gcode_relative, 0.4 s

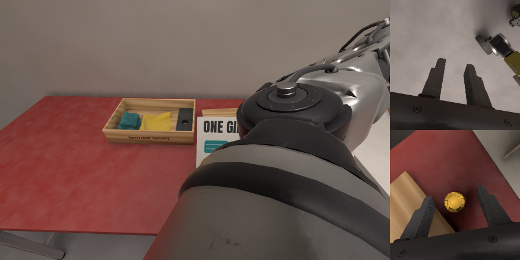R -6 -615 50, -45 -3 -89, -8 100 0, 61. L 330 229 138, 0 0 -100, -81 -59 0, 28. Base. Head -62 44. Camera 79 -73 526, 34 -63 -69, -88 -47 0

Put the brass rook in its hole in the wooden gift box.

T1 G91 G1 X-0.6 Y0.3 Z-1.9 A0.0 B0.0 C0.0 S20.9
